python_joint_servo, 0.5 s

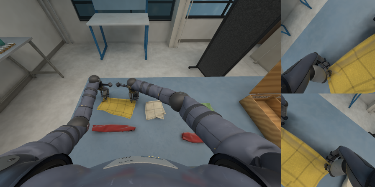R joints 57 -4 -81 50 50 -72 63, 531 74 38, -48 7 -87, 87 -8 -48, 0, tips 16 43 122, 22 58 125, 4 57 125, -13 53 122, -28 55 109. L joints 32 14 -6 61 -164 85 170, 562 300 28, -48 8 -87, -86 13 49, 0, tips 16 -44 122, 20 -58 125, 4 -57 124, -12 -54 122, -28 -55 109. Torso joints 834. Base. Head 0 54. Camera 123 0 715, 58 0 -81, 0 -100 0
right.servo_j([0.991, -0.067, -1.409, 0.880, 0.880, -1.264, 1.097])
right.gripper.move(0.000)
right.move_thumb(0.016, 0.043, 0.122)
right.move_index(0.022, 0.058, 0.125)
right.move_middle(0.004, 0.057, 0.125)
right.move_ring(-0.013, 0.053, 0.122)
right.move_little(-0.028, 0.055, 0.109)
left.servo_j([0.561, 0.241, -0.111, 1.073, -2.860, 1.491, 2.967])
left.gripper.move(0.000)
left.move_thumb(0.016, -0.044, 0.122)
left.move_index(0.020, -0.058, 0.125)
left.move_middle(0.004, -0.057, 0.124)
left.move_ring(-0.012, -0.054, 0.122)
left.move_little(-0.028, -0.055, 0.109)
torso.move(0.834)
base.move(0.000, 0.000, 0.000)
head.move(0.000, 0.948)

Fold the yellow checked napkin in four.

right.servo_j([1.033, -0.136, -1.448, 0.672, 0.987, -1.185, 0.988])
right.move_thumb(0.016, 0.051, 0.119)
right.move_index(0.021, 0.051, 0.123)
right.move_middle(0.004, 0.054, 0.124)
left.servo_j([0.654, 0.216, -0.129, 0.903, -2.872, 1.425, 2.950])
left.move_thumb(0.016, -0.052, 0.119)
left.move_index(0.020, -0.050, 0.122)
left.move_middle(0.004, -0.054, 0.123)
left.move_little(-0.027, -0.055, 0.109)
head.move(-0.002, 0.948)
